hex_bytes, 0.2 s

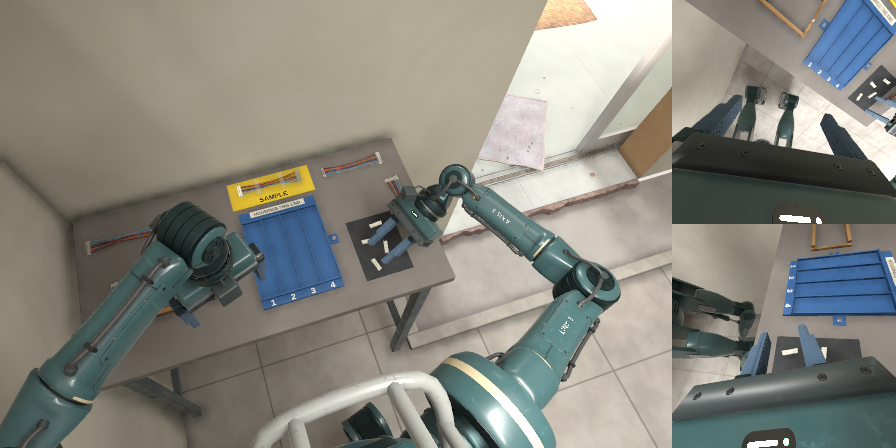R 99 936 429, -69 58 -44, -54 0 84, 39. L -162 717 251, 0 100 0, 78 0 62, 110. Base. Camera 1812, 1 89 46, 100 -1 0

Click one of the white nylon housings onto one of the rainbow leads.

78E7FD843800800800A48800800800800800800000800800800
